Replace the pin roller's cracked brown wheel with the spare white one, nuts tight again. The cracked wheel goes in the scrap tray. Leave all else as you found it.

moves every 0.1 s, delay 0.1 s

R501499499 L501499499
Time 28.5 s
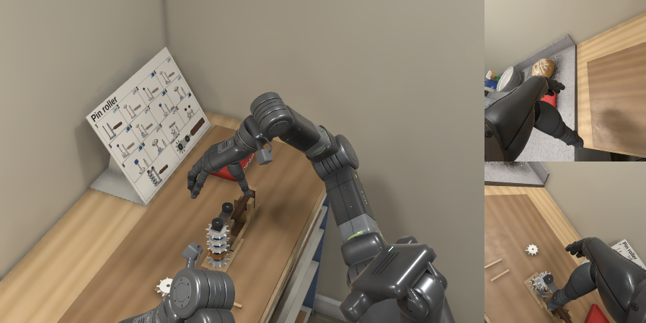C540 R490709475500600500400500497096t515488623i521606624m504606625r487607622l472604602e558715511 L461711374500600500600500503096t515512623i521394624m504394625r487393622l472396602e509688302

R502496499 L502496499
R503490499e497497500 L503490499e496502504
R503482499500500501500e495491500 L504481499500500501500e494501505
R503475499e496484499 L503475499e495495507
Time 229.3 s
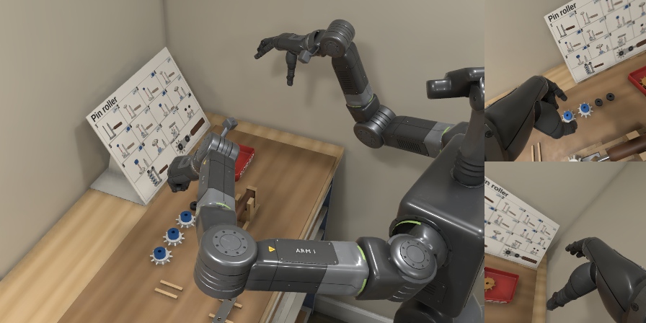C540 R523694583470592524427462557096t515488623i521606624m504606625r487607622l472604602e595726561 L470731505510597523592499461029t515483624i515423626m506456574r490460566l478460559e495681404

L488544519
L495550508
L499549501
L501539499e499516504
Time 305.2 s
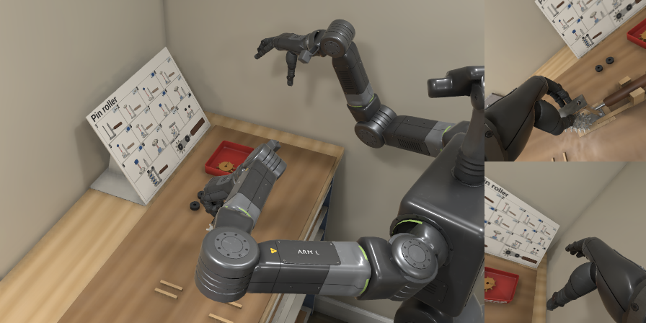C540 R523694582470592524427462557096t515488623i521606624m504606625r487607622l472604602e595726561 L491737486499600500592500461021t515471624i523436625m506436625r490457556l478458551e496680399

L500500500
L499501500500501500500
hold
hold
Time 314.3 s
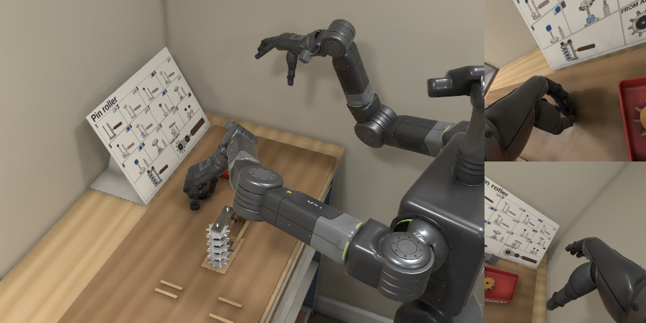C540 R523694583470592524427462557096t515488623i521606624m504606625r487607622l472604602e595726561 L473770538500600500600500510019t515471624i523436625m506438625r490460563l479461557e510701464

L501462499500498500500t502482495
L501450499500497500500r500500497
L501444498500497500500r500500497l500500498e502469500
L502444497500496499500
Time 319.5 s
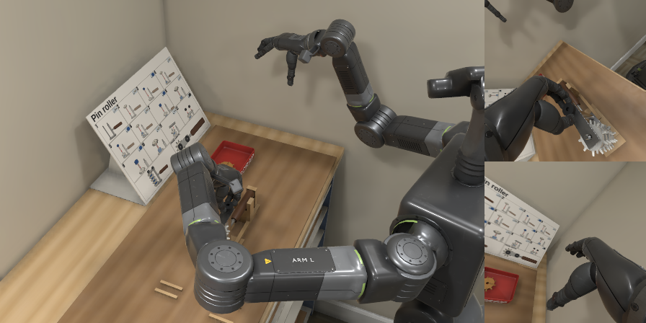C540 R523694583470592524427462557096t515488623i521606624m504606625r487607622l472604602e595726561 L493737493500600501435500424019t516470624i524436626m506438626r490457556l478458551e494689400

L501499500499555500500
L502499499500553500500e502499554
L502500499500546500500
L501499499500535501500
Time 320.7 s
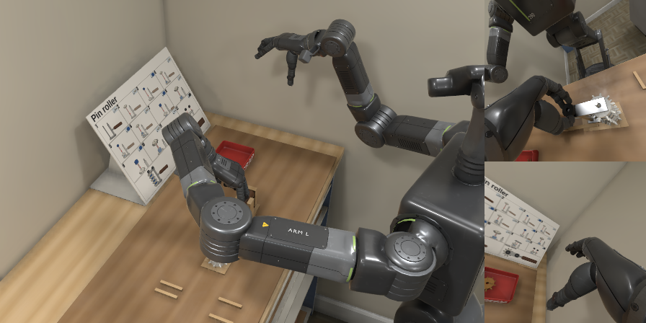C540 R523694583470592524427462557096t515488623i521606624m504606625r487607622l472604602e595726561 L493737493500600500401500511021t515473624i524435626m506437626r490457556l478458551e494691428

L501500499501472500500t501502500i500497500m500498500e496499474
L500499498501458501500t501503500i500496500m500496500
L501499498500449500500t501505500i500495500m500493500r500501504l500501504
L501498499501445500500t500503500l500501503e500497449
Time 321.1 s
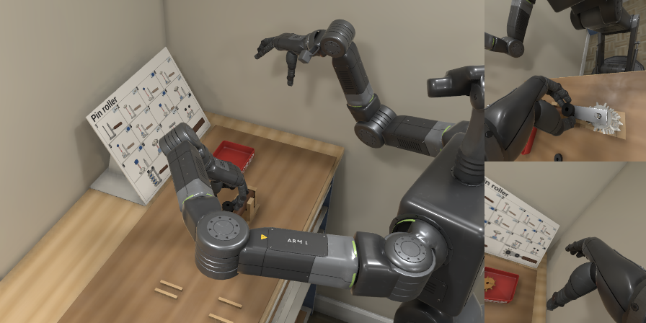C540 R523694583470592524427462557096t515488623i521606624m504606625r487607622l472604602e595726561 L493737493499600500405499468028t516475624i524432626m506433626r490457556l478458551e493690419

L501499500501444500500r500502507l501502506
L501498500501445500500m501499500r500501503l500501503e507488455
L502498500501447499500e508484464
L502497501502451500500r500500502l500500502e509478473
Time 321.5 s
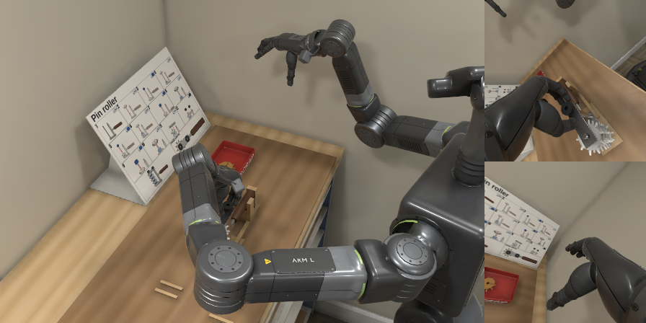C540 R523694582470592524427462557096t515488623i521606624m504606625r487607622l472604602e595726561 L493737492499600499454499411034t516478624i523429626m506429626r490459562l478461556e494688399

L503498501502457500500
L503499500501460500500
L502498500500461500500r500500502l500500502
L502498501500461500500r500500502e501491504
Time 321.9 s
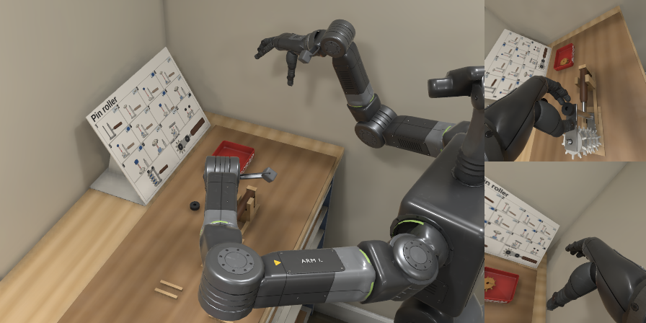C540 R523694582470592524427462557096t515488623i521606624m504606625r487607622l472604602e595726561 L493737492500600500513500401034t516478624i523429626m507429626r490459564l478461558e497680391

L501499501500459500500
L501499500500456500500l501500501
L501498501501453501500
L501498501500449501500
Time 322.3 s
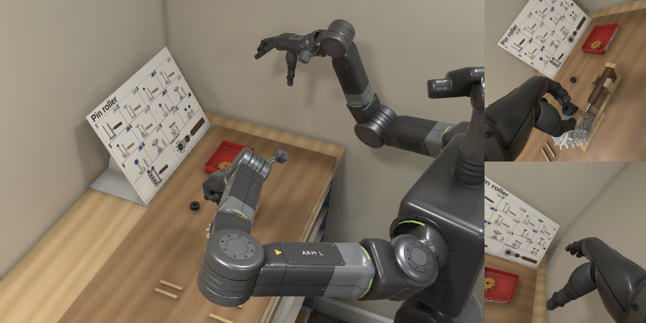C540 R523694582470592524427462557096t515488623i521606624m504606625r487607622l472604602e595726561 L493737492500600500566500425034t516478624i523429626m507429626r490459566l479461560e497677395

L501499501500446500500
L501499501500445500500e501488554
L502499500499445500500
L502499499499444500500e507494555
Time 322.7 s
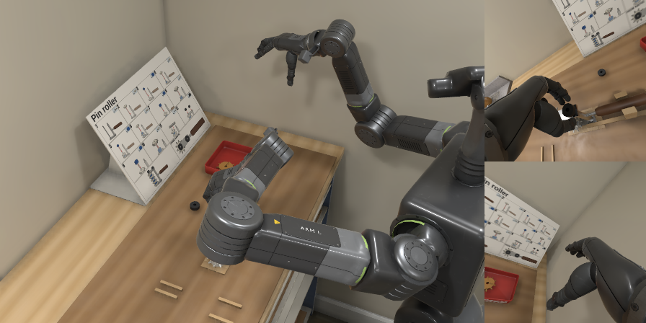C540 R523694583470592524427462557096t515488623i521606624m504606625r487607622l472604602e595726561 L493737493500600501599500490034t516478624i523429626m507429626r490459566l479461560e497672412

L502500499499444499500e511492551
L502500499499445499500e517483547
L501498499499445500500e519483543
L501498499499444500500e519486538
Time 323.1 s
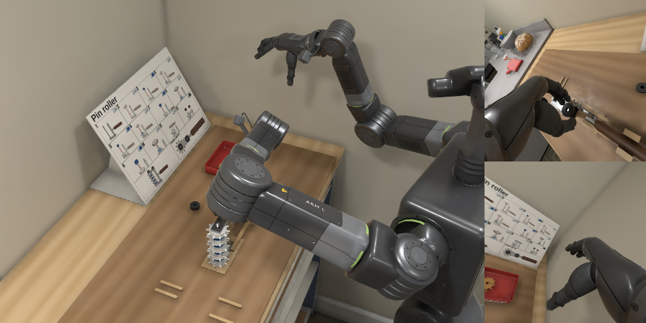C540 R523694583470592524427462557096t515488623i521606624m504606625r487607622l472604602e595726561 L493737493500600501578500563034t516478624i523429626m507429626r490459566l479461560e500668432

L501499500500446500500e516492531
L501499500500453500500e512497524
L501499499500462500500e511496518
L501499498500478499500e509494511
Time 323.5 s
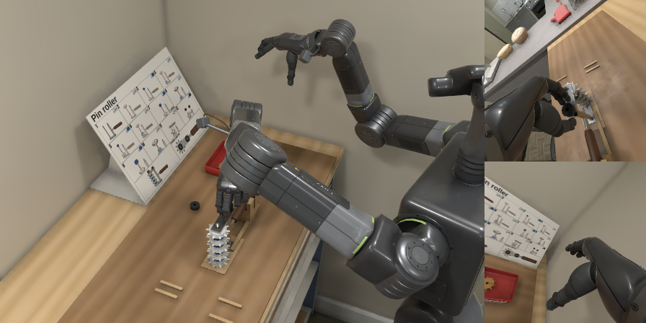C540 R523694583470592524427462557096t515488623i521606624m504606625r487607622l472604602e595726561 L493737493499600500517500598034t516478624i523429626m507429626r490459566l479461560e507664445

L500498499
hold
L501499499
hold
Lt499495500i500507500m500507500
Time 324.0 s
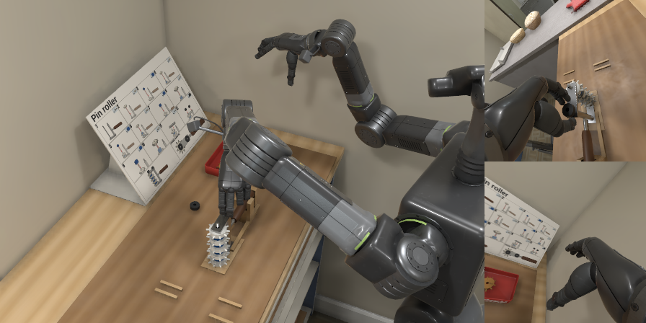C540 R523694583470592524427461557096t515488623i521606624m504606625r487607622l472604602e595726561 L493737493500600500505500600034t516478624i523429626m507429626r490459566l479461560e509662448

Lt499489500i500512500m500512500
L500499499500501501500t500496500i500504499m500503499
L500499499500502501500t501494499i500503499m500503499l500500499
L501500499500509500500t501489497i499504498m499503498r500500497l500500497
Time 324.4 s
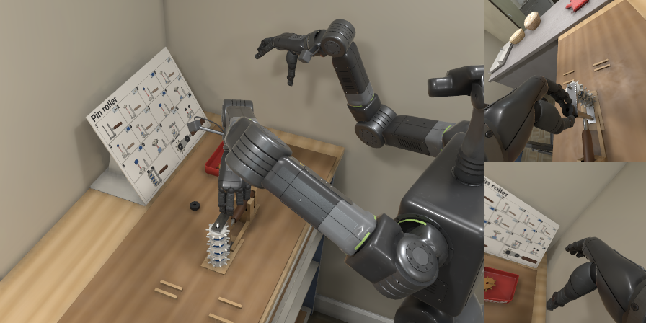C540 R523694583470592524427462557096t515488623i521606624m504606625r487607622l472604602e595726561 L493737493500600500505500600023t515473625i524436626m507436626r490459566l479461560e509662448

L501499499500522500500t502484495i499508498m499507497
L500499499500536500500
L500499498500546500500t501485496i499509498m500507498r500500497l501499498
L500499498500552500500m500506498l501499498e499484477
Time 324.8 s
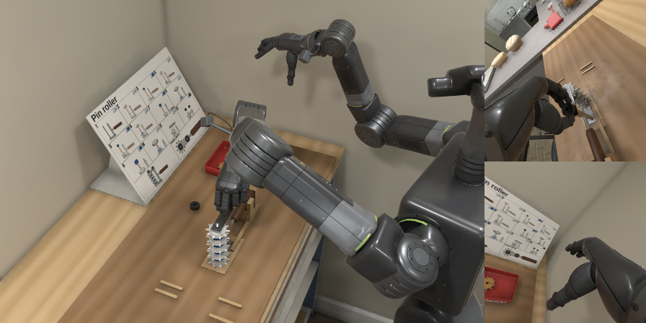C540 R523694583470592524427462557096t515488623i521606624m504606625r487607622l472604602e595726561 L493737493500600500541500591020t516471624i523435625m506437624r490459563l479461557e509660446

L501499498500555500500r500500497l501499498e494489470
L501499499500555500500t500485496r500500497l500500498e487499462
L500499499500554500500
L500499499501555500500r499499497l500500498
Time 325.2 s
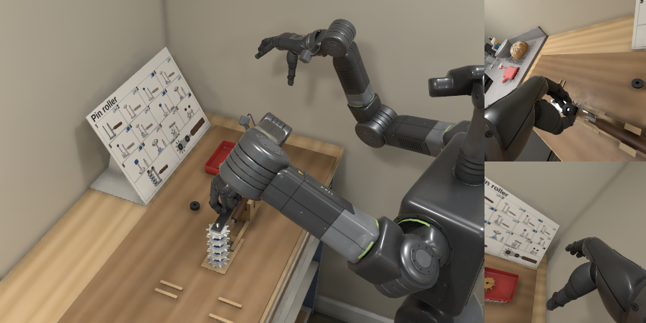C540 R523694583470592524427462557096t515488623i521606624m504606625r487607622l472604602e595726561 L493737493500600500593500538019t515471624i523436626m506437625r491459559l479460554e507656434

L501499499500555500500e485513446
L501499499500554500500l500499498
L501499499500554500500
L501499499501552500500r500499499
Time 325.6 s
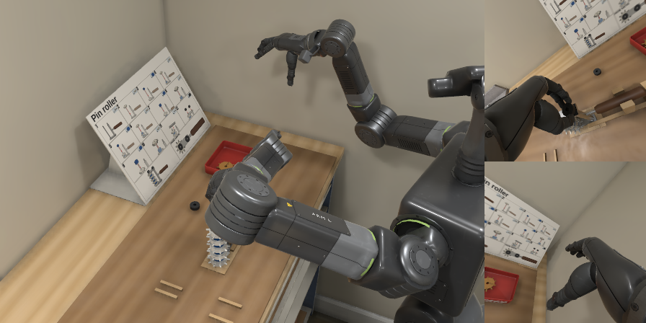C540 R523694582470592524427462557096t515488623i521606624m504606625r487607622l472604602e595726561 L493737493500600499592500461019t515471624i523436626m506437625r490459557l478459552e501661413

L501499499501548500500
L501499499500545500500e500514469
L501499500500541500500
L500499500500538499500e497517486
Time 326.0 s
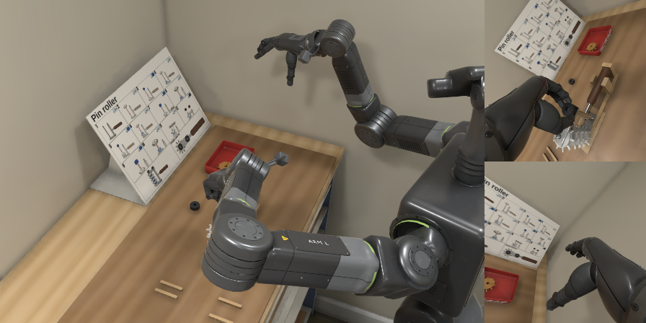C540 R523694582470592524427462557096t515488623i521606624m504606625r487607622l472604602e595726561 L493737493499600500548500412019t515470624i524436626m506437625r490458556l478459552e500668396

L500499500500537499500e492531490
L500499500500538499500e490538496
L500499499500539500500
L501499499500543500500
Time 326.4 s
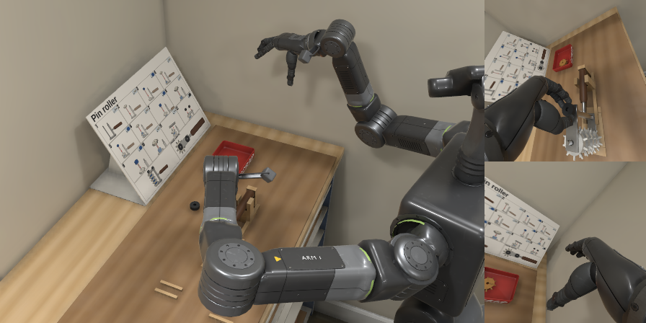C540 R523694582470592524427461557096t515488623i521606624m504606625r487607622l472604602e595726561 L493737493500600500497500400019t515471624i524436626m506437625r490458556l478459552e498678392

L501499499500547500500
L501500500500551500500
L501500500500554500500e492510544
L501499499500555500500
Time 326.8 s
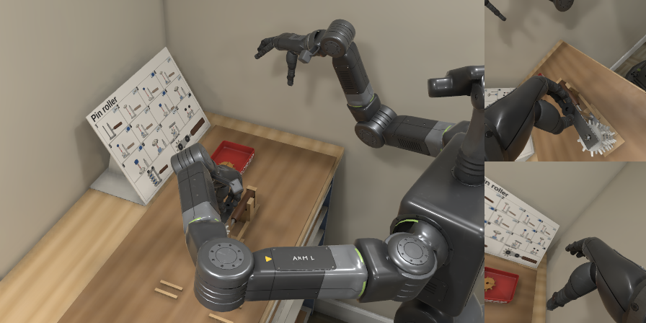C540 R523694582470592524427461557096t515488623i521606624m504606625r487607622l472604602e595726561 L493737493500600500435500424019t515470624i524436626m506437625r490458556l478459552e494687400

L501499499500555501500
L502499499500553501500e502501551
L502499499499547501500
L501499499499536500500
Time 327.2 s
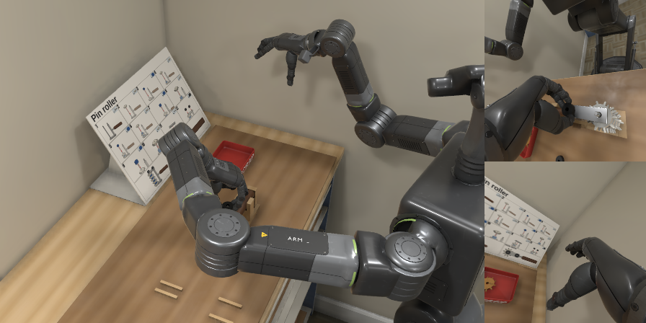C540 R523694583470592524427462557096t515488623i521606624m504606625r487607622l472604602e595726561 L493737493500600501401500489019t514470624i524436626m506437625r490458556l478459552e493689419

L501499499499520500500
hold
hold
Lt500487496r500499499l500499499
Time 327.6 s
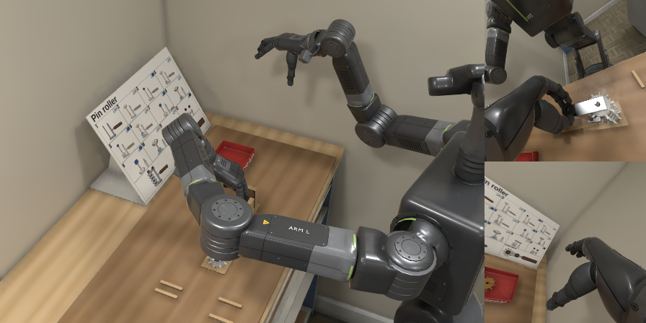C540 R523694583470592524427462557096t515488623i521606624m504606625r487607622l472604602e595726560 L493737493500600500401500514019t514471624i524436626m506437625r490458556l478459552e494689429

L501499499500499501500t500494499i500504499m500503499
L501499499500498500500t501500500i500499500m500499500r500501500l500500501
L501499499500496500500t501501500r500501501l500501501
L501499499500485500500t501501500i500498500m500498500
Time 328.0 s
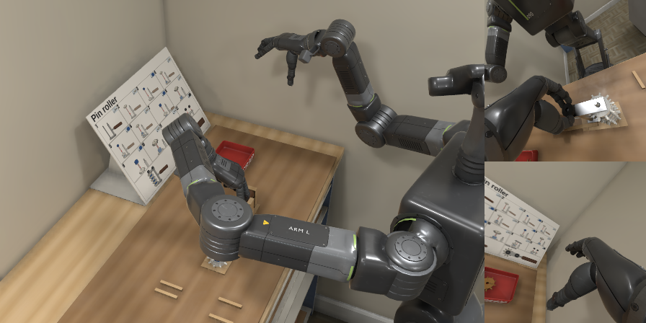C540 R523694583470592524427462557096t515488623i521606624m504606625r487607622l472604602e595726560 L493737493500600500401500512022t514472624i524435626m506436625r490458556l478458551e494689428

L501499499500471500500t500502500i500497500m500498500e496498475
L501499498501458500500t500503500i500496500m500496500
L501499498501450500500t501505500i500495500m500495500r500502502l500500502
L501498499501445500500r500501506l501503503e500496448
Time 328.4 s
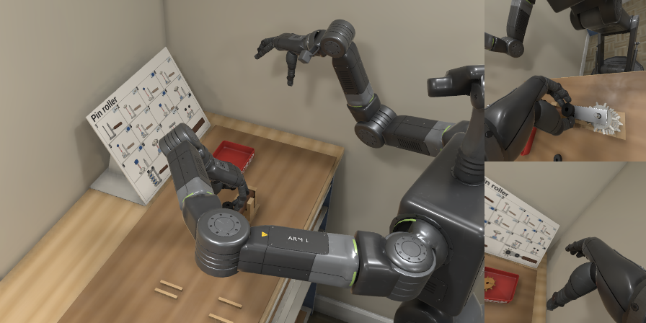C540 R523694583470592524427462557096t515488623i521606624m504606625r487607622l472604602e595726561 L493737493500600500405500468028t514475624i524432626m506433625r490458557l478459552e493689419

L501498500501444500500t501502500r500501506l501503504
L501498500501445500500l501501503e507488455
L501499500501448500500r500500502l501500502e509481464
L502498500501452500500r500500502l501500502
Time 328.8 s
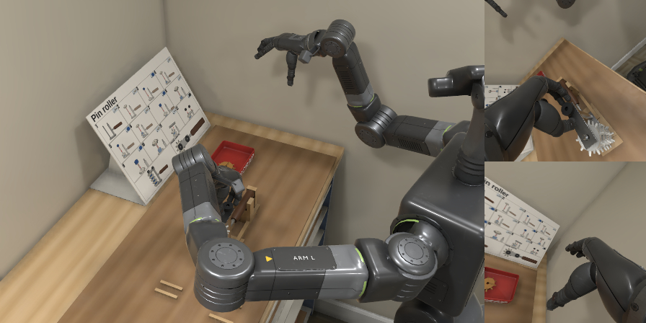C540 R523694582470592524427462557096t515488623i521606624m504606625r487607622l472604602e595726560 L493738492500600499454499411034t515478624i524429626m506430625r490460563l479461556e494686399

L502497501501457500500r500500502l500500502
L502499501501460500500r500500502l500500502
L502499500501461500500
L502498500500462500500r500500501l500500501e501492503
